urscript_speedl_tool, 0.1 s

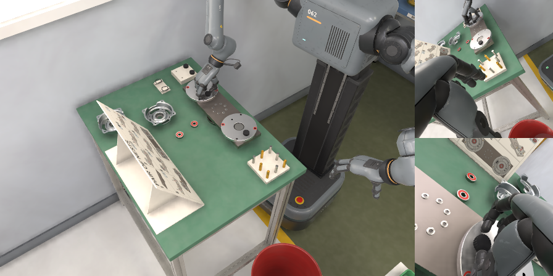R -30 1063 1086, -1 100 0, -82 -1 -58, 15, tips 17 24 108, 26 68 109, 6 44 74, -13 40 67. L 405 882 536, 0 100 0, 68 0 -73, 96, tips 17 13 122, 29 -106 123, 6 -107 125, -18 -107 121. Base. Camera 1124, -2 78 62, 100 3 0

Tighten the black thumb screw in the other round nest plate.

speedl(in_tool([-0.001, -0.002, 0.003, 0.00, 0.00, 0.00]), a=5) # right
rq_move(224) # right
set_thumb([0.003, -0.021, 0.001]) # right
set_index([-0.002, -0.016, 0.003]) # right
set_middle([0.000, 0.000, 0.000]) # right
set_ring([0.000, 0.000, 0.000]) # right
speedl(in_tool([0.000, 0.000, 0.000, 0.00, 0.00, 0.00]), a=5) # left
rq_move(0) # left
set_thumb([0.000, 0.000, 0.000]) # left
set_index([0.000, 0.000, 0.000]) # left
set_middle([0.000, 0.000, 0.000]) # left
set_ring([0.000, 0.000, 0.000]) # left
set_base([0.000, 0.000, 0.00])
